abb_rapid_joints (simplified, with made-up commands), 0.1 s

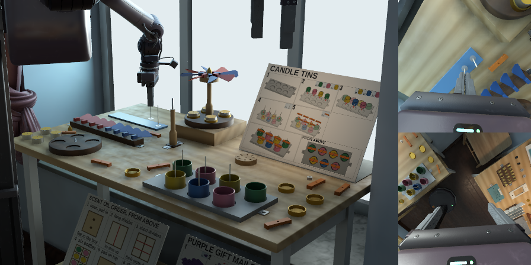R joints 0 138 -4 101 -74 46 106, 393 -471 495, 0 0 -100, 0 -100 0, 110. L joints 75 59 -122 44 -50 25 -117, 443 617 88, 0 0 -100, -39 -92 0, 2. Torso joints 896. Base. Camera -74 -1450 665, 31 90 -31, 95 -32 0
T_ROB_R: MoveAbsJ [-0.1,137.6,-4.2,100.9,-74.1,45.7,105.9], v10, fine, tool0;
T_ROB_R: g_MoveTo 110.0;
T_ROB_L: MoveAbsJ [75.3,59.4,-122.3,43.8,-50.2,24.6,-117.1], v10, fine, tool0;
T_ROB_L: g_MoveTo 1.8;
Set_torso [896.3];
Set_base [0.0,0.0,0.0];

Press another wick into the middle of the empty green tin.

T_ROB_R: MoveAbsJ [-0.1,137.5,-4.3,100.9,-74.1,45.7,105.9], v10, fine, tool0;
T_ROB_L: MoveAbsJ [83.7,63.9,-122.7,50.2,-57.1,21.1,-119.5], v400, fine, tool0;
T_ROB_L: g_MoveTo 0.0;
Set_base [0.0,0.2,0.0];
